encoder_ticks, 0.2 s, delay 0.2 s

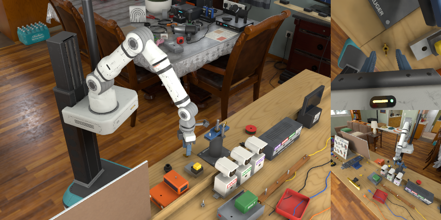R joints 8 39 105 1 36 -49, 581 -73 48, 0 1 -100, 64 -77 -1, 46. Torso joints 490. Base. Camera 1039 -1200 1127, -37 73 -57, 90 44 -1
2141,2489,3247,2055,2460,1494,46,490,0,0,2048

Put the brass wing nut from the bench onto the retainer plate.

2141,2522,3247,2055,2426,1493,32,490,0,0,2048
